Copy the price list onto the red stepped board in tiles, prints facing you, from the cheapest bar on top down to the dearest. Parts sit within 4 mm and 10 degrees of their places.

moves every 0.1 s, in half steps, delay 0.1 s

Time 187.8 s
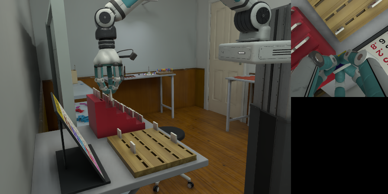C513 R462537447502600491410498457011t500489645i513494646m508513646r492512647l487494646e546423477

R461498549498500500500
R480508530
R494512511
R502510502
hold
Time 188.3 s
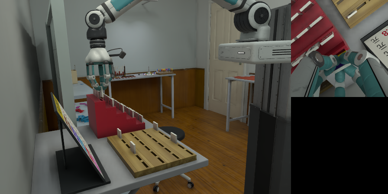C513 R453537457503599489410498457011t500489645i513494645m508513646r492512647l487494646e541428482

hold
hold
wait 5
R501502504
R499506506
R497508508
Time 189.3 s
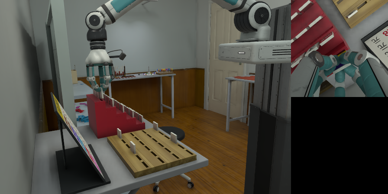C513 R453538457503599490410498457011t500489645i513494645m508513646r492512647l487494646e541429482

R497508508
R499508510
R501508510
R504506503506500503500
R507506495511500506500
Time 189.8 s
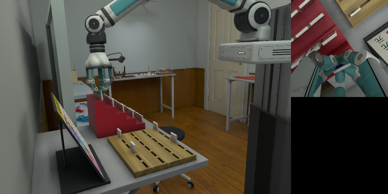C513 R452541459503599490410498457011t500489645i513494645m508513646r493512647l487494646e539431483

R507506491513500508500
R505504493511500508500
R504502497
R502500500502500500500
hold
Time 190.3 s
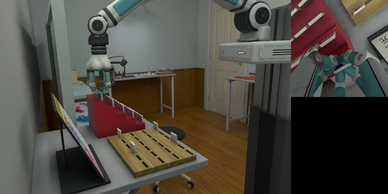C513 R453543457498600499410497457011t500489645i513494645m508513646r493512647l487494646e541430479

hold
hold
hold
R504498503
R506498503
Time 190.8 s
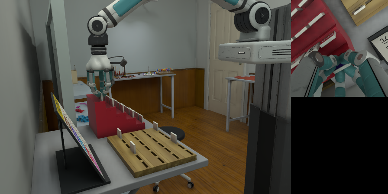C513 R453543457498600499410498457011t500489645i513494645m508513646r493512647l488494646e541430479

hold
hold
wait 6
R504498503t500499500m500497499r501496498l502503499
Rt500496501i502501500m502500499r499500499l498501500
R504498503t500491501i507500501m504504500r495504500l493500501
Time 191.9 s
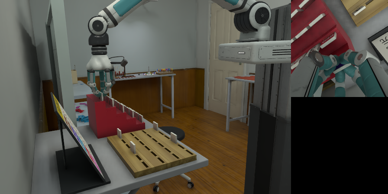C513 R453543458498600499410498457012t500488645i513494645m508513646r493512647l487494646e541429479

R504498503t500490502i508499501m505505501r494505500l492499501
R503496504t500493501i508499501m505505501r495505500l492499501
R503494504
R504486503i502500500m501501500r499501500l498500500
R504476503t500498500i501500500m501501500r499501500l499500500
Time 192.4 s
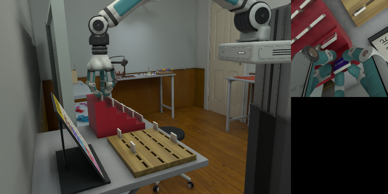C513 R454542458498600499410498457029t500478647i522493646m513519647r487518646l479493647e541429479

R504458503t500495500i504499500m503503500r497504500l496499500
R509444507t500492500i507498500m505506500r495506500l492498500
R530436520t500490500i510497500m506508500r494508500l490497500
R552434533t500489500i511496500m506509500r493509500l489496500
R567434541502502498500t500489500i511496500m507510500r493510500l489496500
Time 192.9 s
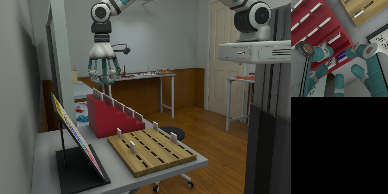C513 R458530460498600499410498457047t500468647i529491646m518525646r482525646l470491646e546421481

R571438542t500489500i511496500m507510500r493510500l489496500
R569444542500500498500t500490500i511496500m507510500r493510500l489496500
R565450541t500493500
R556458534501500496500
R545466526l498500500
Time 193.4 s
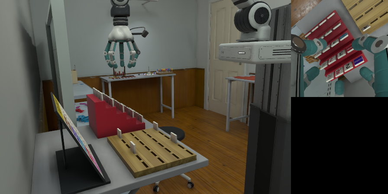C513 R475515471499600499410498457079t500453647i544485646m528538647r472538646l456485647e562403487

R530476518i501500500
R518484513
R509492507
hold
hold
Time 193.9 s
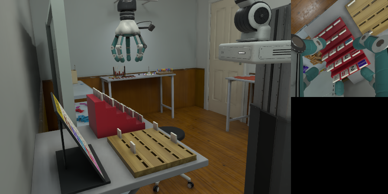C513 R481510474500600500410500457080t500452647i546485646m528539647r471539646l455485647e569398489

R504498503
hold
hold
hold
hold
hold
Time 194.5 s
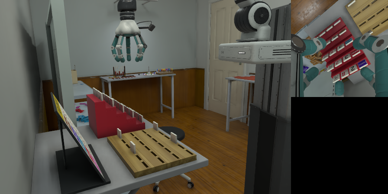C513 R481510474500600500410500457081t500452647i546485646m528539647r471539646l455485647e569398489

hold
hold
hold
hold
hold
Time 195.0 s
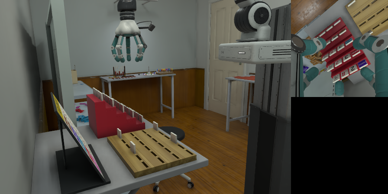C513 R481510474500600500410500457081t500452647i546485646m528539647r471539646l455485647e569398489

done
